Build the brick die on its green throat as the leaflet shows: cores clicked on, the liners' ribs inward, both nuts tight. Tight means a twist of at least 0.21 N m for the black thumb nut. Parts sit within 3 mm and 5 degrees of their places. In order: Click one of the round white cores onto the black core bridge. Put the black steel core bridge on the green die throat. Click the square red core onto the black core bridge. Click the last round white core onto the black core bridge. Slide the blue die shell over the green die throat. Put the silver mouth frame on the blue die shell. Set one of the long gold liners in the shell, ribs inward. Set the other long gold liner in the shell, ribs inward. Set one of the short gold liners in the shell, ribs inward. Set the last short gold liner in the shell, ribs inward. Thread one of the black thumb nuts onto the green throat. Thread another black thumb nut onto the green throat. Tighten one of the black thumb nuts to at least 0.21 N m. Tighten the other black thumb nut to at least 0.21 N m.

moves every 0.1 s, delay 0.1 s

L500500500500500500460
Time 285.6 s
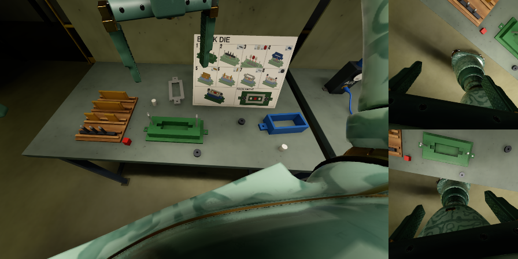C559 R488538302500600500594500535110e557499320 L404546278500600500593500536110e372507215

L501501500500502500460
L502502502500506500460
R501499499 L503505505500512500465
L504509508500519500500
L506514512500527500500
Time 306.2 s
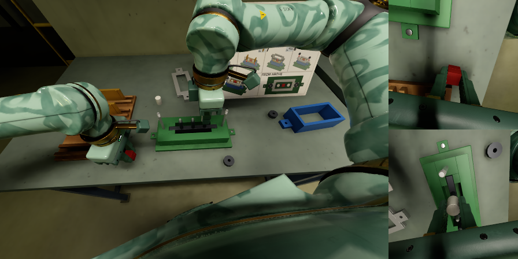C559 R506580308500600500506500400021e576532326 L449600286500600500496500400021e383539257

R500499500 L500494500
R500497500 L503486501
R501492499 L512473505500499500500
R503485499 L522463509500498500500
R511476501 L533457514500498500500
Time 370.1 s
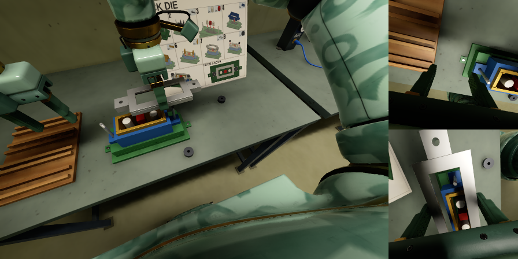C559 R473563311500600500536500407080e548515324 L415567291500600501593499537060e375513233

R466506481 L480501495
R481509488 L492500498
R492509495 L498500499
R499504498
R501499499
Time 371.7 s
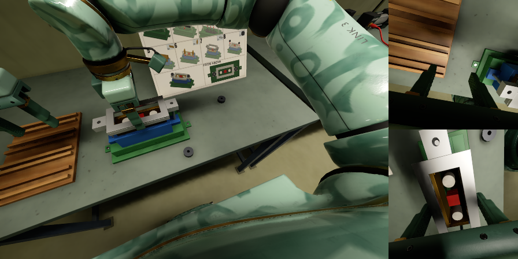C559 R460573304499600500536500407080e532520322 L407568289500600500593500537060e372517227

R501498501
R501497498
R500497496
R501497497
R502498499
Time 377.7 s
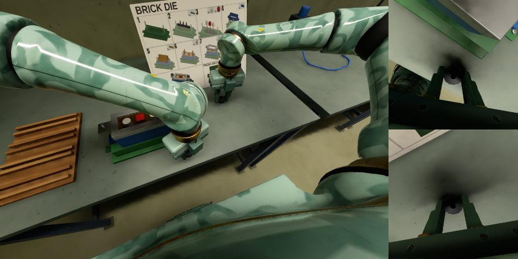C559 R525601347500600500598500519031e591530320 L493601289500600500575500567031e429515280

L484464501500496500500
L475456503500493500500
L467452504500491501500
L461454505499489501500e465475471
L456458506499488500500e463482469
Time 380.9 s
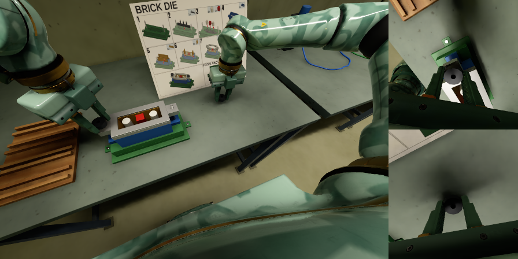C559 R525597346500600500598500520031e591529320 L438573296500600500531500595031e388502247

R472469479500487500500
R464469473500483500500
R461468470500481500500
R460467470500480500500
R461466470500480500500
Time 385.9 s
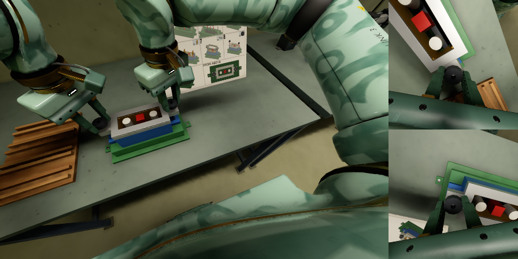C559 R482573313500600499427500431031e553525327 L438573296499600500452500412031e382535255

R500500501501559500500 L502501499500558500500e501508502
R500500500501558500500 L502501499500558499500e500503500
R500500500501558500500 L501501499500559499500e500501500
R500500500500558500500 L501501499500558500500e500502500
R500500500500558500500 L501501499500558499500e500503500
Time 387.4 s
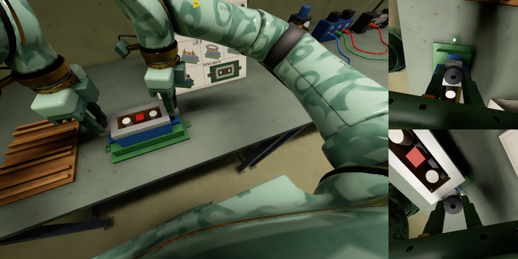C559 R482572313501600500506500600031e549541328 L438573296500600501476499597031e383541256

R499502500500476501500 L501501499500476500500
R500502500500454500500 L500501499500454500500
R501500499500444500500 L500499499500444500500
R501499498500443500500 L500499499500442500500
R500499499499443500500 L500499500500442500500
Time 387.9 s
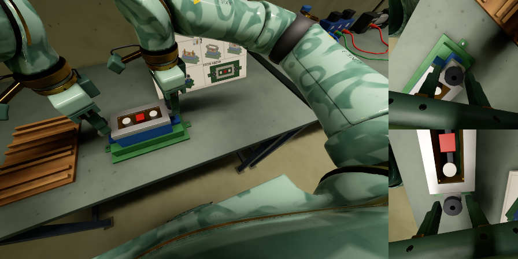C559 R482573313500600500441500581044e551537328 L438574296499600500419499559044e382534255

R500499500499442500500 L500499500500443500500
R500500500500442500500 L500499499500443500500
R501500499500443501500 L501499499500443500500
R501499499500443501500 L501499499500443500500
R501499499500443500500 L500500500500443500500
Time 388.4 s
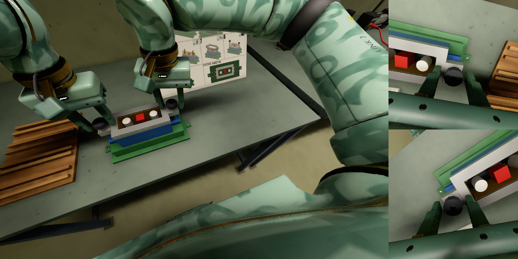C559 R482573313500600500401500484044e553529328 L438574296500600500411500455044e382523252

R500499499500443500500 L500500500500443500500
R500499499499442500500 L500499500500442500500
R500499500499442500500 L500499499500442500500
R500499500500443500500 L500499499500443500500
R500500499500443500500e501495499 L500499499500443500500
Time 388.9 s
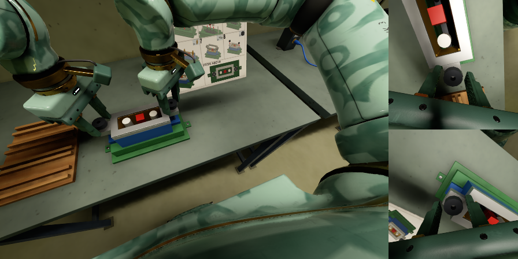C559 R482573313500600500469500405044e553522326 L438574296500600500500500400044e384512249

R500500499499442501500 L500499499500443500500
R501500500499442500500 L500499500499443500500
R501499500500443500500 L501499500499442500500
R500499499500443501500 L500500500500442500500
R500499499499442501500 L500499499500443500500
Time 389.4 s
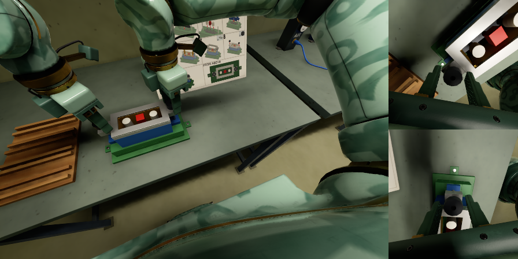C559 R482573313500600500571500429044e554517325 L438574296500600500589500455044e388501247

R500499500500443500500 L500499499500443500500e508487497
R501500500500443500500 L500499500500443501500e502496499
R500499499500442500500 L500500500500443500500e499501500
R500499499500443500500 L501500499500443500500e498502500
R500499500500443500500 L500499499500442500500e499501500
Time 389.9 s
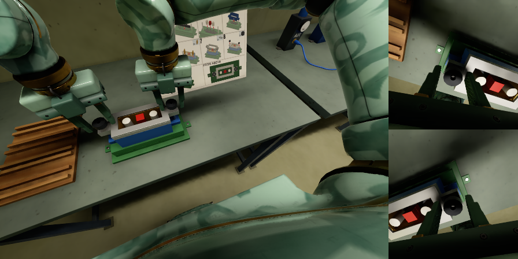C559 R482573313500600500595500531044e554513324 L438574296500600500581500559044e392495246

R501500500499446500500 L500499500500447500500
R500500499499467500500 L500500500500467500500e504494499
R500499499500490500460 L501500499500489500460
R500499499501503500460 L500499499500503500460
R500500500500512500469 L500499499500512500460
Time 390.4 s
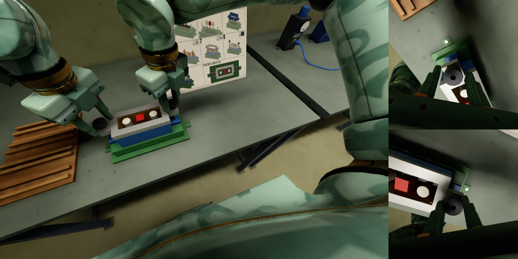C559 R482573313500600500560500580031e554511323 L438574296500600500532500595032e393494246

R500500500500530500500 L500499499501530500490
R500500500501548500500 L500499499500548500490
R500500500501556500500 L500499499500556500490
R500500500500556499500 L501499500500557500500
R500500500500556499500 L501499500500557500500
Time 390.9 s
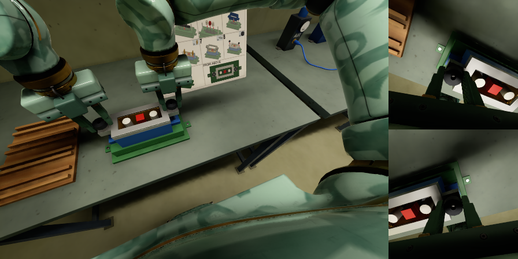C559 R482573313500600500598500518031e554513324 L438574296499600500588500547031e388501247

R500500500501557500500 L501499500500557499500
R500500500501557500500e500510503 L501499500500557499500
R500500500501557500500 L501499499500557499500
R500500500500557500500 L501499499500556500500
R500500500500557500500 L501499499500556500500
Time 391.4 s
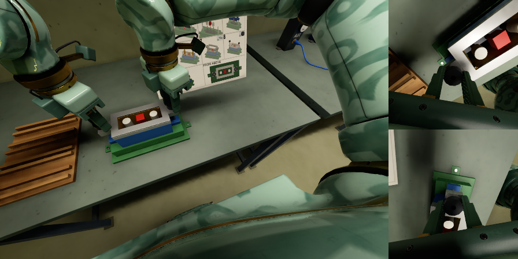C559 R482573313500600500562500421031e554517325 L438574296499600500583500444031e384513250

R500500500501557500500 L502499499500557499500
R500500500501557500500 L502499499500557499500
R500500500501557500500 L502499499500557499500
R500500500501557500500 L502499499500557500500
R500500500501557500500 L502499499500557500500
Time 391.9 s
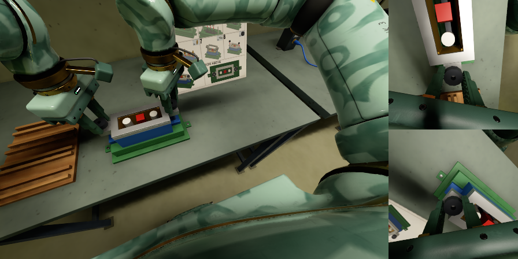C559 R482574313500600500459500409031e554522326 L438574296499600500489500401031e382524252

R500500500501556500500 L502499499500557499500
R500500500500556499500e496513502 L502499499500557499500
R500500500500557499500 L502499499500557499500
R500500500501557500500 L502499499500556499500
R500500500501557500500 L502499498500556499500e503523505
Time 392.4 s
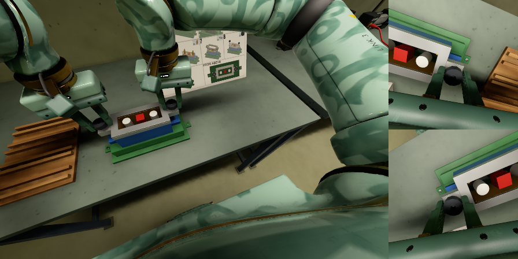C559 R482573313500600499400500493031e553528327 L438574296499600500407499463031e382534254

R500500500501557500500 L502499498500557499500e502516503
R500500500501557500500 L502499499500557499500e501506501
R500500500500557500500 L501499499500557499500e500501500
R500500500500557500500 L501499499500557499500e499500499
R500500500500557500500 L501499499500557500500e500500500
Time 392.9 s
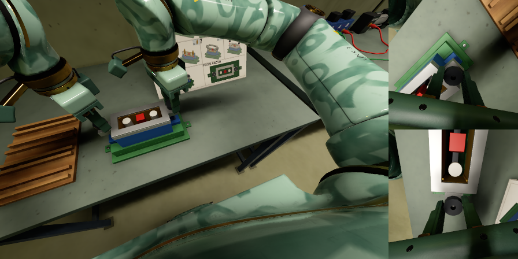C559 R482573313500600500448500585031e552535328 L438574296500600500424499565031e383540256

R500500500500553500500 L501499499500553500500
R500500500500532500500 L501499499500533500500
R500500500500511500500
hold
hold
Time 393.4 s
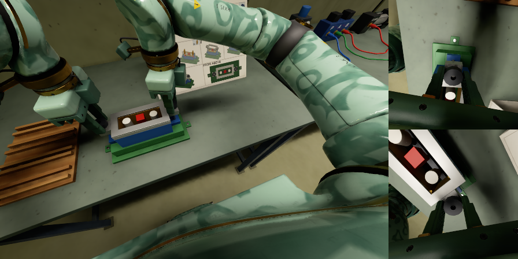C559 R482574313500600499507500600031e550540328 L438574296499600501475499597031e383543256

R500500500500475500513 L501499499500476500513
R500500500500450500500 L501499499500451500500
R500499499500442500500e503488500 L500499499500442500500
R500499499500442501500 L500499499500442500500
R500500499500442500500 L500499500500442500500
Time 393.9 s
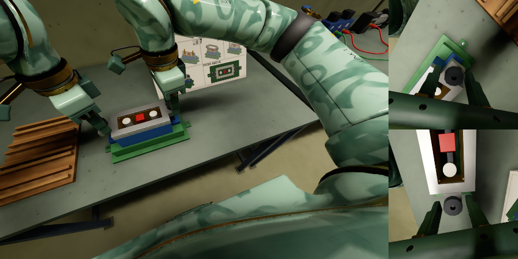C559 R482574313500600500441500581044e551536328 L438574296499600500419499559044e382536255

R500499500500442500500 L500499500500443500500
R500499500499443500500 L500499499500443500500
R501499499499443500500 L500499499500443500500
R501499499500442501500 L501499500500443500500
R500499500500442501500 L501499500500443500500
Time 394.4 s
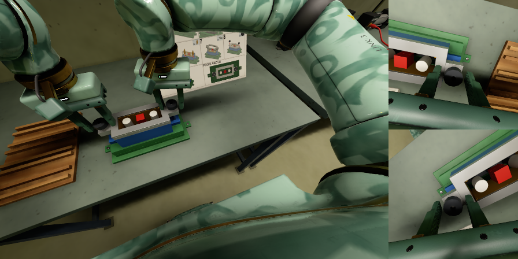C559 R482574313501600500401500484044e552528327 L438574296500600500411500455044e382524252

R500499500500443500500 L500499499500442500500
R500499499500443500500e501493499 L500500499500442500500
R500499499500442501500 L500499499500443500500
R501499500499443500500 L500499500500443501500
R501499500500443500500 L500499500500443500500
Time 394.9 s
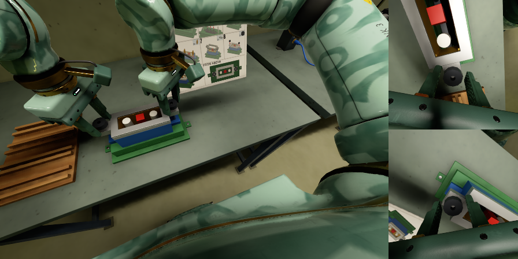C559 R482574313500600500469500405044e553523326 L438574296500600500500500400044e383513249

R500500499500442500500 L500499499500443500500
R500499499499442500500 L500499499500443500500
R500499499499443500500 L501499499500442500500
R500500500500443501500 L500499499500442500500
R500499500500442501500 L500500500500443500500
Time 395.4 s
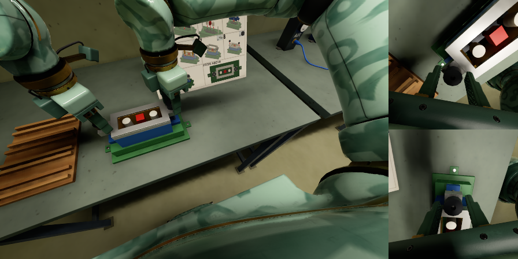C559 R482574313501600500571499429044e553517325 L438574296500600500589500455044e388502247

R501499499499442500500 L500499500500443500500e509485497
R500499499499443500500 L500499500500443500500e505493499
R500500500500443500500 L500499499500443500500e501497499
R500499500500442500500 L500499499500442500500e501497499
R501499499500442500500 L501500499500442500500e501499500
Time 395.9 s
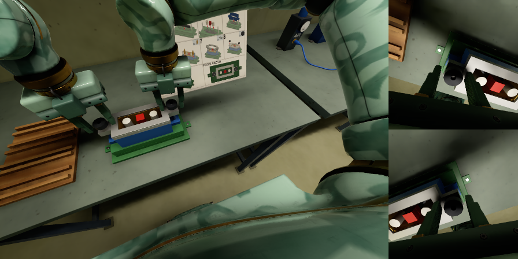C559 R482574313500600500595500531044e554513324 L438574296500600500581500559044e392496246

R501500499500447500500 L501500500500447500500e500500500
R500500500500467500500 L500499500500467500500
R500499499500489500460 L500499499500489500460
R500499499500503500460 L500500499500503500460
R500499500500512500467 L500500500500512500470
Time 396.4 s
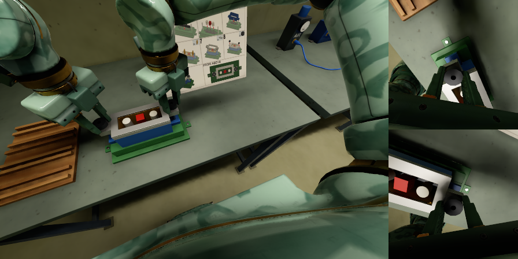C559 R482574313500600500559500580031e553511323 L438574296500600500532500595029e392494246

R500499500500531500500 L500500500500531500500
R500499500500548500500 L500500499500548500500
R500499500500555500500 L500500499500555500500
R500499500501557500500 L501500500500557500500
R500499500501557500500 L501500500500557499500
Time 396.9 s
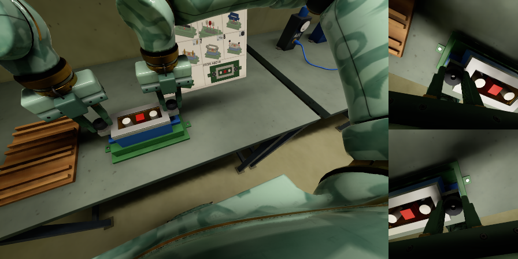C559 R482574313500600500598500518031e554513324 L438574296499600500588501547029e388502247

R500499500500557500500e499510503 L501500500500557499500
R500499500500557500500 L501500500500557500500
R500499500500557500500 L501500500500556499500
R500499500501557500500 L501500500500556499500
R500499500501557500500 L501500499500557499500
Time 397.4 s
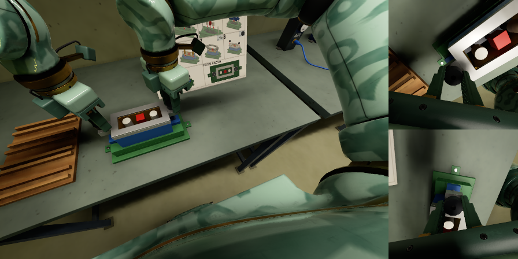C559 R482574313500600500562500421030e554517325 L438574296499600500583501444029e383513250

R500499500500557500500 L502500499500557499500
R501499500500556500500 L502500499500557499500
R501499500501556500500 L502500499500557499500
R501499500501557500500 L502500499500557500500
R500499500500557500500 L502500499500557500500
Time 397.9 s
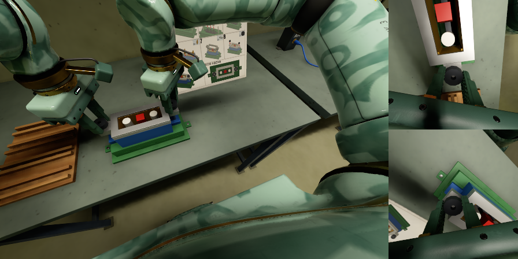C559 R482574313500600500460500409030e554521326 L438574296499600500489500401029e382524252

R500499499500557500500e498513502 L502500499500557499500e500523505
R500499499501557500500 L502500499500556499500
R501499499501557500500 L502500499500556500500
R500499499500556500500 L502500498500557500500
R500500499500557500500 L502500498500557499500
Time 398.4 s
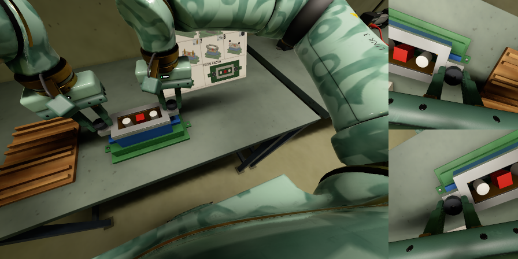C559 R482574313500600500400500494030e553527327 L438574296499600500407499463029e382535254

R500500499500557500500 L502500498500557499500e502513502
R500500499500557500500 L502500498500557499500e501506501
R500500499500557500500 L501500498500557499500e500501500
R500500499500556500500 L501500498500557499500e500501500
R499500499500556500500 L501500498500556499500e501504501
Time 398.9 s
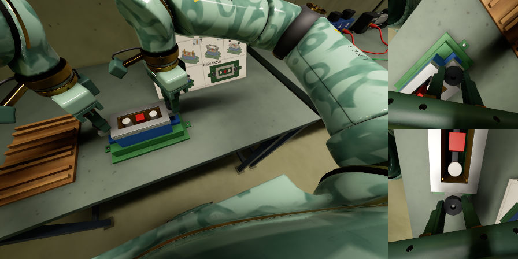C559 R482574313500600500448500585029e552534328 L438574296499600500424499565029e383540255

R499500500500553500500 L501500498500553500500
R499500500500533500500 L501500499500533500500
R499500500500511500500 L501499499500511500500
hold
hold
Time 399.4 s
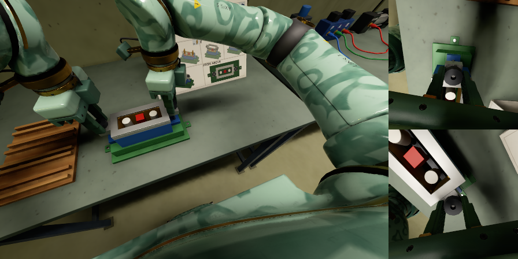C559 R482574313500600500507500600029e550539328 L438574296499600501476499597029e383543256

R499500500500475500515 L501500499500475500515
R499500500500451500500e502490500 L501500499500451500500
R500500499500442500500 L500499499500442500500
R501499499500442500500 L500498499500442500500
R501499499500442500500 L501499499500442500500
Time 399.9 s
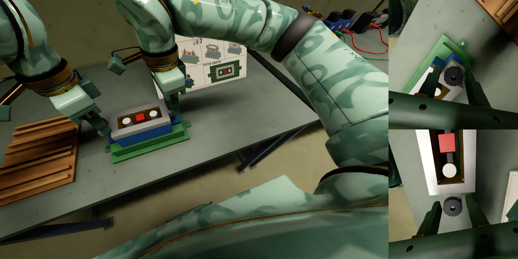C559 R482574313500600500441500581044e551536328 L438574296499600500419499559044e382537255

R500499499499442500500 L500499500500443500500
R500499500499443500500 L500499500500443500500
R501499500500443500500 L500499499500442500500
R501499499500442500500 L500499499500442500500
R500499499500442500500e502492499 L500499499500443500500
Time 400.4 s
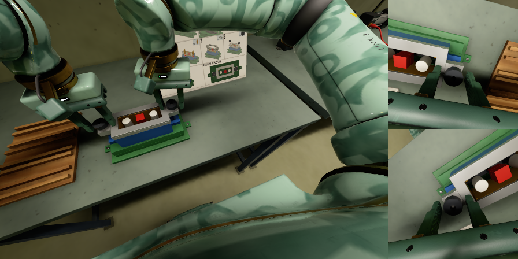C559 R482574313501600500401501484044e553527327 L438574296500600500411500454044e382525252

R500499499499443501500 L500499500500443500500
R500500500499443501500 L501500500500443500500
R501500500500442500500 L501499499500443500500
R501499499500443500500 L500499499500443500500
R500499499500443500500 L500499499500443500500
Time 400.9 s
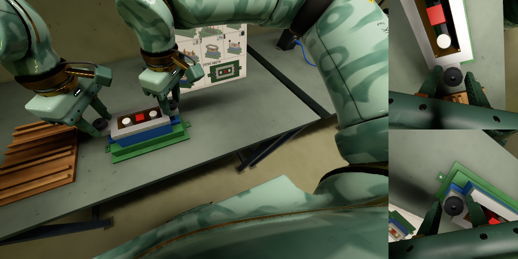C559 R482574313501600500469500405044e553522326 L438574296500600500500500400044e383514250

R500499500500443501500 L500499500500443500500
R500499499499442500500 L500499500500442500500
R500499499499442500500 L500499499499442500500
R500500499500443500500 L500499499499443500500
R501499500500443501500 L500499500500443500500
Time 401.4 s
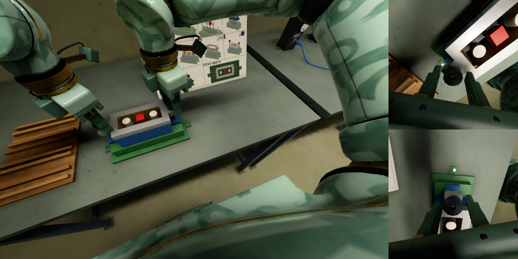C559 R482574313500600500571500429044e553517325 L438574296500600500589500455044e387503248

R501499500499442500500 L500499500500443500500
R500499500500442500500 L500499499500443500500e507488497
R500500499500443500500 L500500499500442500500e501499500
R500500499500443500500 L500500499500443500500e499502501
R500499499499442500500 L500499500500443500500e500500500
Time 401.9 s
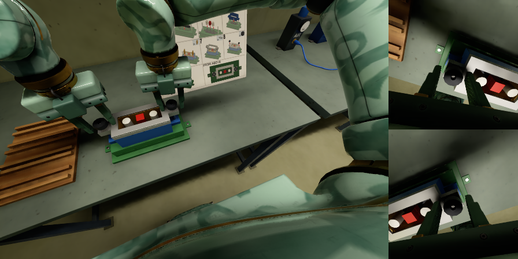C559 R482574313500600500595500531044e554513324 L438574296500600500581500559044e392495246

R500499499499446500500 L501499500500447500500e504494499
R500500500500467500500 L500500499500467500500
R500499500500490500460 L500500499500489500460
R500499499500503500460 L500499499500503500460
R500499499500512500464 L500499500500512500469
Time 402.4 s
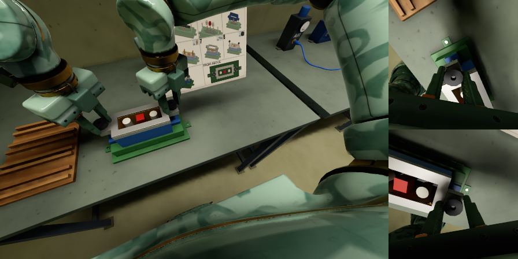C559 R482574313500600500560500580031e553511323 L438575296500600500532500595030e393494246

R501500499501530500500 L501499499500530500500
R500500499501548500500 L501499499500548500500
R500500499500555500500e500509503 L501499499500556500500
R500500499500557500500 L501499499500557500500
R500500499500557500500 L501499499500557500500
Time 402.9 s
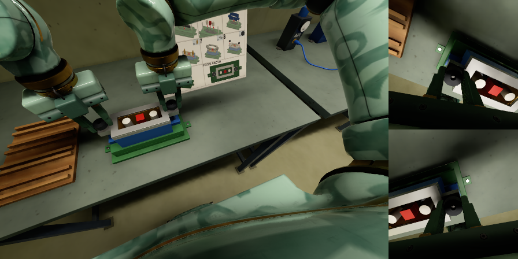C559 R482574313500600500598500518029e554513324 L438574296499600500588501547029e389501247

R500500499500557500500 L501499499500557499500
R500500500500557499500 L501499499500557499500
R500500500500557499500 L501499499500556499500
R500500500501557499500 L501499499500556499500
R500500500501557499500 L501499499500557499500
